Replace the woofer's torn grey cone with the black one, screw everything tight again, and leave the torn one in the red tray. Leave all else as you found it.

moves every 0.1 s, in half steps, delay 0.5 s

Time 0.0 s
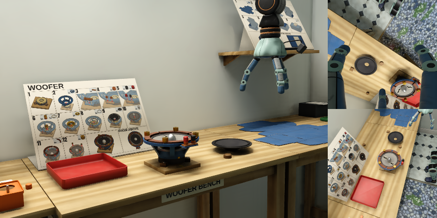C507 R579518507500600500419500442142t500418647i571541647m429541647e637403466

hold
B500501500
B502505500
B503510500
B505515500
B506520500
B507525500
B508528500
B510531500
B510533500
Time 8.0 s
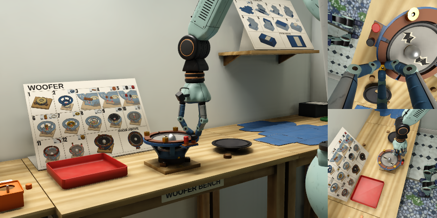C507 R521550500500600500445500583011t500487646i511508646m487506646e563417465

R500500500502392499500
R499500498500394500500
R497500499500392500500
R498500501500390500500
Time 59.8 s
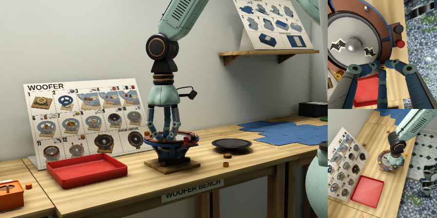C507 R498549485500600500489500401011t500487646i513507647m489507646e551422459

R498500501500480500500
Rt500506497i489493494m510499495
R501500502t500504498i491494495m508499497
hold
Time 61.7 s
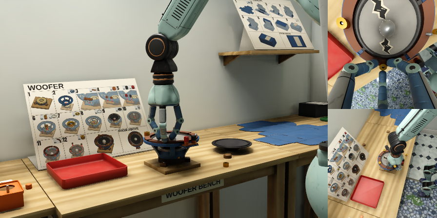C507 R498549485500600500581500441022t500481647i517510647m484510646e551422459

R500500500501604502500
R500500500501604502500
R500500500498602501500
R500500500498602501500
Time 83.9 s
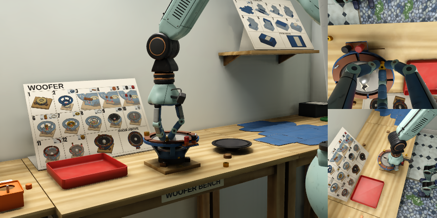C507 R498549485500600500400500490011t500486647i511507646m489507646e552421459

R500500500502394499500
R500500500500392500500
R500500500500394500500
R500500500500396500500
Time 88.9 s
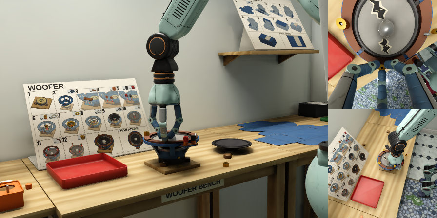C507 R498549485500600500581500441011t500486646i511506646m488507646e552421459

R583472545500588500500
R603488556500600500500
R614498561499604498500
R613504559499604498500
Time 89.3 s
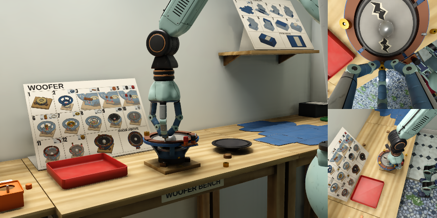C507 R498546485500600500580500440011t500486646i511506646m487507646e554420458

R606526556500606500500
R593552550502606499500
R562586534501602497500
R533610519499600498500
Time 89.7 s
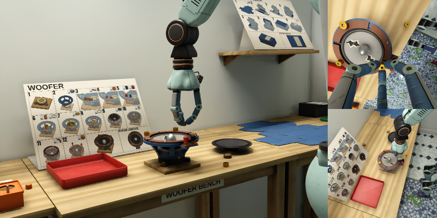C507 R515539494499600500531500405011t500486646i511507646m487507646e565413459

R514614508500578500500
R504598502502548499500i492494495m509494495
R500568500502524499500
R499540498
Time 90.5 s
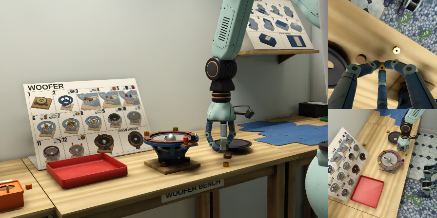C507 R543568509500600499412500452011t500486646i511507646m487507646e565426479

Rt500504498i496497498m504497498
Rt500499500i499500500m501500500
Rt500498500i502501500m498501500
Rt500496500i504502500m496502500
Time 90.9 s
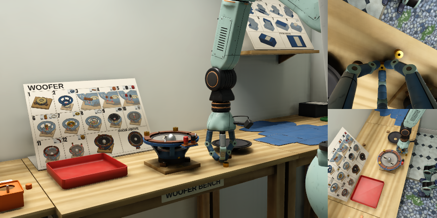C507 R543574509500600500411500455011t500486646i511506646m487507646e563430482

Rt500494500i506503500m495503500
Ri505503500m495503500
Rm498502500
hold
R500484500
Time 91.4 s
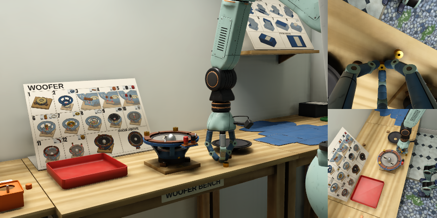C507 R543574509500600500411500455014t500485647i512507646m486508646e563430482

R500454500
R500430500500522500500
R502418499500562500500
R496412500500592500500
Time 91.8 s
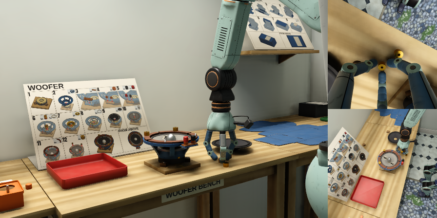C507 R543574509500600500411500455026t500479647i518510646m481510646e563430482

R489414505498602501500
R470426512498606501500
R447444521500606500500
R430466527500606500500
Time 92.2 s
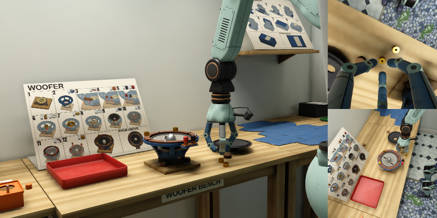C507 R542565509500600500408500461026t500479647i518510646m482511646e566424477

R423484532498606501500
R420496534498604501500
R415502534501606502500
R419504532501604502500
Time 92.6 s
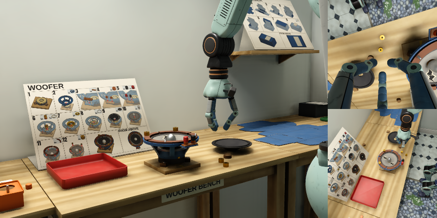C507 R539546510500600500406500534026t500479647i518510646m482511646e573414467

R426502530501596502500
R446502522501572502500
R475502509501534502500
hold
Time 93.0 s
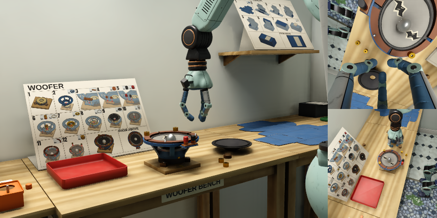C507 R523541517501600500459501591026t500479647i518510646m482511646e566418470

hold
hold
hold
R500520500
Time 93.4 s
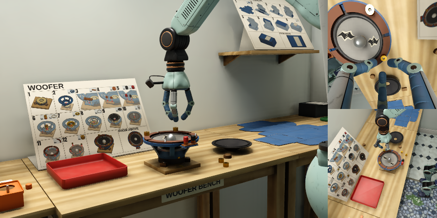C507 R507542523501600500526500596026t500479647i518510646m482511646e558427474

R500538500
R500538500
R500528500
R500514500
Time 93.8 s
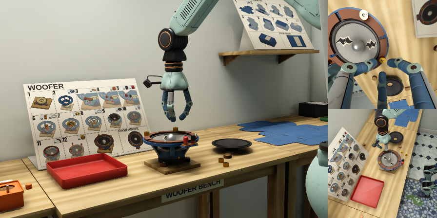C507 R507542523500600500530500595026t500479647i518510646m482511646e557427474

hold
hold
R502500499t500505500i496498501m503498501
hold
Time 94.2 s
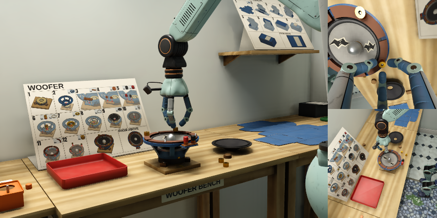C507 R506548523500600500530500595026t500479647i518510646m482511646e556430476

R503500501t500505500i496498500m504498500
Rt500505500i495497500m505497500
Rt500505500i495497500m505497500
Rt500501500i495497500m504497500
Ri500500499m505497499
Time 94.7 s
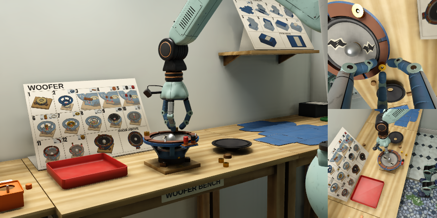C507 R507550523500600500530500595025t500479647i518510646m482511646e555430476

Rt500505498i494497497m505497498
Rt500509496i490494494m508495495
R499502498500492500500
R500500500500456500500
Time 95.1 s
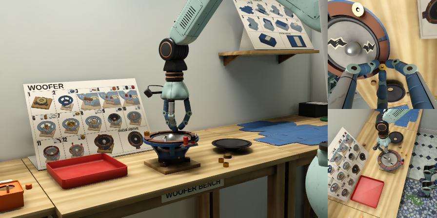C507 R507550523500600500530500595014t500485647i513508647m487508647e555430476

R500500500500416500500
R500500500500396500500i491493495m509496495
R500500500499392498500t500508496i491492494m511497494
R500500500499394498500t500509496i490490494m512497494
R500500500500394500500m513497494
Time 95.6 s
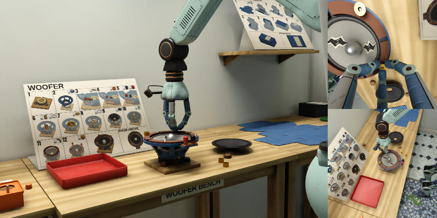C507 R507550523500600500523500597012t500486647i512507647m488507647e555430476

R500498500500394500500
R499500498500392500500t500509496i490490493
R499500498500394500500
R500500500502396499500
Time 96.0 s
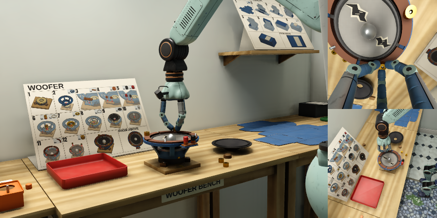C507 R507550523500600500449500586011t500487647i511508647m488505646e555430476

R500500500502394499500
R500500500499392498500
R502500499499392498500
R500500500500394500500
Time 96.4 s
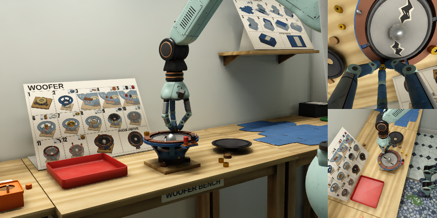C507 R507550523500600500402500521011t500487647i511508647m488506646e555430476

R499498498500394500500
R499500498500392500500
R500500500500392500500
R500500500500392500500i490490493m512498494
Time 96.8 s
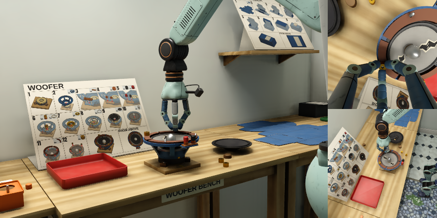C507 R507550523500600500417500444011t500487647i512507647m488506646e555430476

R500500500500394500500
R500500500502400499500
R500500500500440500500
R500500500500480500500
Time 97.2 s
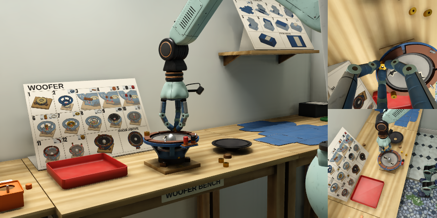C507 R507550523500600500483500401011t500486647i512507647m488506646e555430476

Rt500508497i490492495m509497496
Rt500507497i492493496m507497497
Rt500505498i493495497m505498498
Rt500502499i498498499m502499499
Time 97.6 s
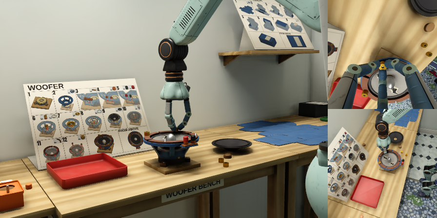C507 R507550523500600500554500416011t500487647i513506647m489507646e555430476

Rt500499500i501500500m499500500
Rt500497500i503501500m498502500
Rt500495499i504502499m496503499
hold
Rt500497500m497501500
Ri500501500
R500500500500506500500
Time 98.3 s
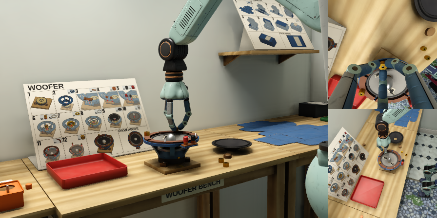C507 R507550523500600500557500418013t500486647i514507648m488508647e555430476

R500500500500542500500i499501500m499499500
R500500500500582500500
R500500500501600502500
R500500500501604502500
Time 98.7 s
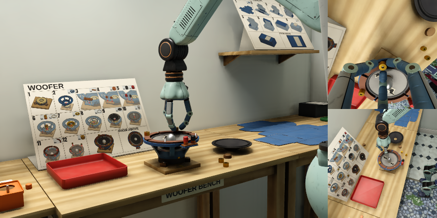C507 R507550523500600500557500418022t500481646i518508647m485511646e555430476

R502498499500604500500
R500500500498602501500
R500500500498604501500
R500500500500602500500
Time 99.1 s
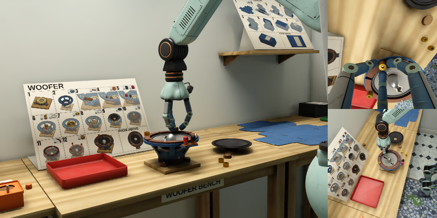C507 R507550523500600500529500404023t500480647i517509647m484510646e555430476

R500500500500604500500
R500500500500602500500
R500500500500604500500
R500500500500604500500
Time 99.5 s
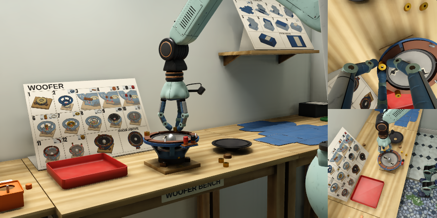C507 R507550523500600500452500412023t500480647i517510647m484510646e555430476

R500500500500602500500
R500500500501604502500
R500500500501604502500
R500500500498602501500
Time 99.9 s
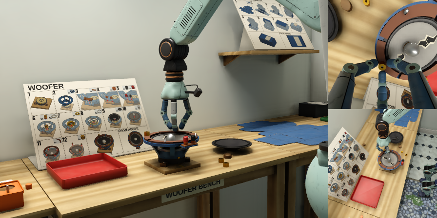C507 R507550523500600500404500471023t500480647i517510647m484510646e555430476

R500500500498602501500
R500500500500604500500
R500500500500602500500
R500500500501602502500
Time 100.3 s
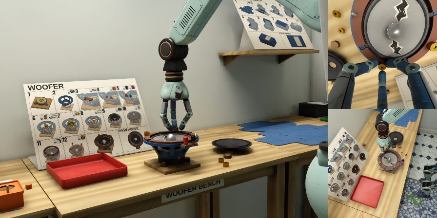C507 R507550523500600500412500548023t500480647i517510647m484510646e555430476

R500500500501602502500
R500500500500604500500
R500500500500604500500
R500500500500604500500
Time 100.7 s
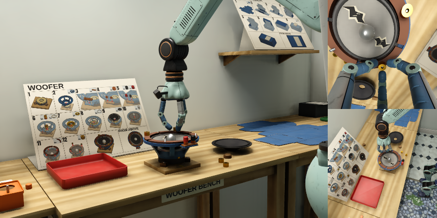C507 R507550523500600500472500596023t500480647i517510647m484510646e555430476

R500500500500602500500
R500500500500602500500
R500500500501604502500
R500500500501602502500
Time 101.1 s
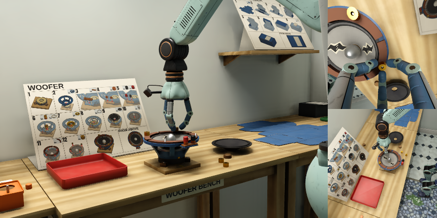C507 R507550523500600500548500588023t500480647i517510647m484510646e555430476

R500500500500604500500
R500500500500596500500
R500500500500560500500
R500500500500522500500
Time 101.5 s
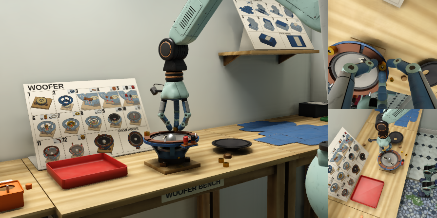C507 R507550523500600500596500528023t500480647i517510647m484510646e555430476

hold
hold
Rt500506500i496498500m503498501
hold
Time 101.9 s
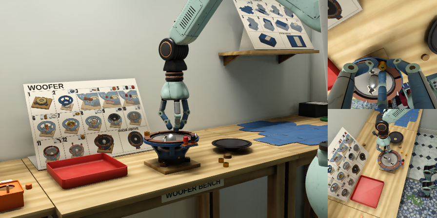C507 R507550523500600500589500454023t500480647i517510647m484510646e555430476

Rt500506500i496498500m504498500
Rt500506500i495497500m505497500
R500500500500492500500t500501500i498499500m505497500
R500500500500456500500t500503498i496498498m504498498
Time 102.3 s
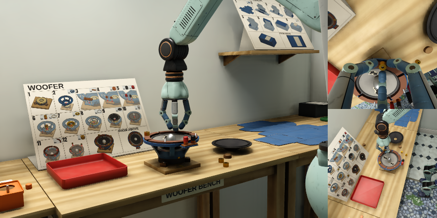C507 R507550523500600500584500445022t500481647i517510647m484509646e555430476

R500500500500418500500t500506496i492495495m508495495
R500500500500400500500t500510494i489492492m512494492
R500500500500396500500t500510495i490492493
R500500500500396500500
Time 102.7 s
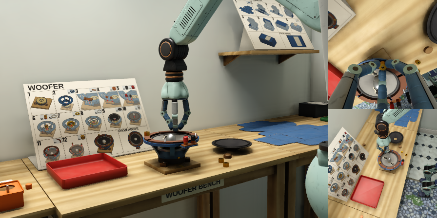C507 R507550523500600500584500446013t500487648i513508647m487508648e555430476

R500500500500396500500t500509496i491493495m511495494
R500498500500394500500
R500498500500396500500
R500498500500396500500
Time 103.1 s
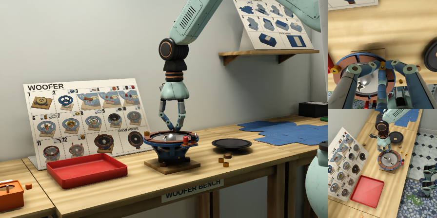C507 R507550523500600500600500504011t500487646i512508646m487506647e555430476

R501500502502396499500
R501500502502396499500
R500498500499396498500i491492494
R500498500499396498500
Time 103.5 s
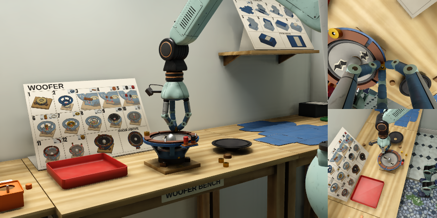C507 R507550523500600500568500574011t500487646i512508646m488506646e555430476

R500500500500396500500
R500500500500396500500
R500498500500396500500
R500500500500398500500
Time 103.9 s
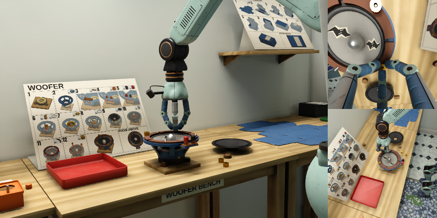C507 R507550523500600500496500600011t500487646i512508646m488507646e555430476

R500500500500398500500
R500500500501396497500
R502498499501396497500
R499498498500396500500
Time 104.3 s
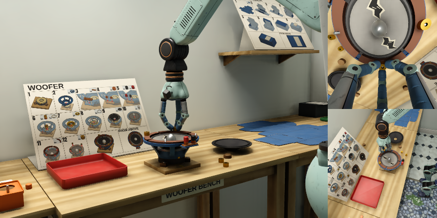C507 R507550523500600500426500567011t500487646i512507646m488507646e555430476

R500500500500396500500i491491495m511495494
R500500500500398500500
R500500500500398500500
R500500500500396500500
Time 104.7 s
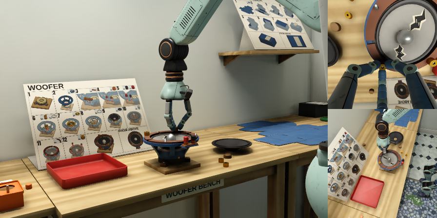C507 R507550523500600500400500495011t500487646i512507646m488507646e555430476

R502500499500396500500
R501498497500396500500
R499498498502396499500
R500500500502396499500
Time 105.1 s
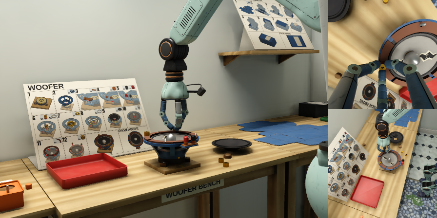C507 R507550523500600500433500426011t500487647i513507646m488507646e555430476

R500500500500404500500
R500500500500442500500
R500498500500480500500
Rt500508497i492493495m508496496
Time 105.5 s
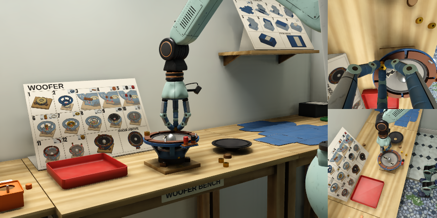C507 R507549523500600500505500400011t500487647i513507646m488507646e556430476

Rt500507497i493494496m507497497
Rt500505498i495496497m505497498
Rt500502499i498498499m502499499
Rt500499500i501500500m499500500
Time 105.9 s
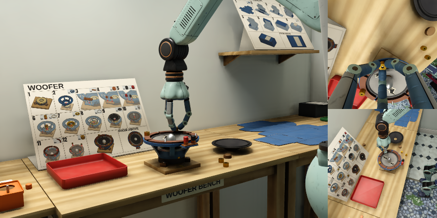C507 R507550523500600500557500418011t500487647i513507647m488507646e555430476

Rt500497500i503501500m498501500
Rt500495500i504502500m496502500
Rm497502499
Ri502501500
Ri500501500m499501500
R500500500500506500500
R500500500500544500500
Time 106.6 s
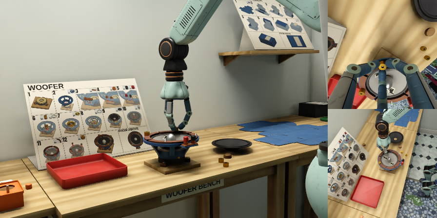C507 R507549523500600500558500418016t500484647i515508647m486508647e555430476

R500500500500584500500
R500502500500600500500
R500502500500600500500
R500500500500602500500
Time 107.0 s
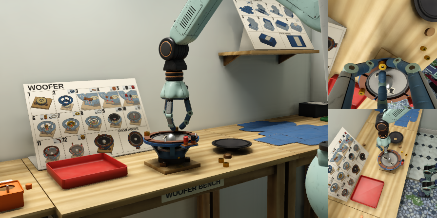C507 R507549523500600500557500418022t500481647i517509647m484510646e556430476

R500500500500604500500
R500500500500604500500
R500500500500602500500
R500500500501604502500
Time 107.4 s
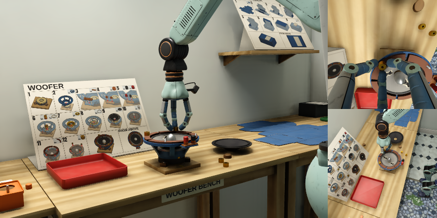C507 R507550523500600500499500400023t500481647i517510647m483510647e555430476

R500500500501604502500
R500500500498604501500
R500500500498602501500
R500500500500604500500
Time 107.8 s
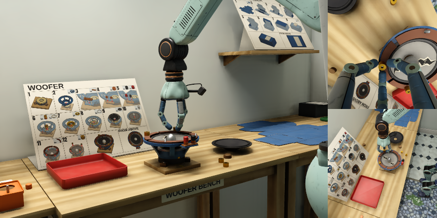C507 R507549523500600500429500430023t500481647i517510647m483510647e555430476

R500500500500602500500
R500500500500604500500
R500500500500602500500
R500500500501602502500
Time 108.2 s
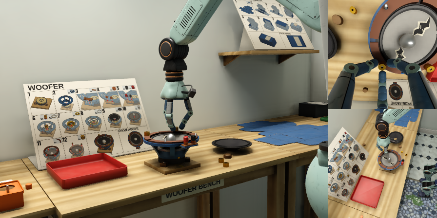C507 R507549523500600500400500501023t500481647i517510647m483510647e555430476

R500500500501602502500
R500500500500602500500
R500500500500602500500
R500500500500604500500
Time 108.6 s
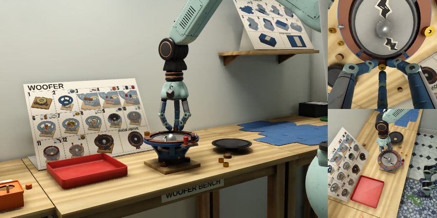C507 R507549523500600500430500572023t500481647i517510647m483510647e555430476

R500500500501602502500
R500500500501604502500
R500500500500604500500
R500500500500602500500
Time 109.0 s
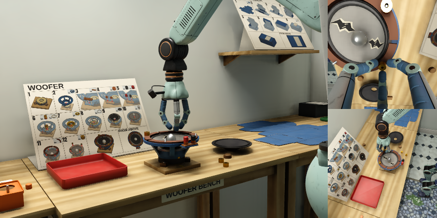C507 R507549523500600500501500600023t500481647i517510647m483510647e555430476

R500500500501600502500
R500500500501604502500
R500500500500604500500
R500500500500602500500
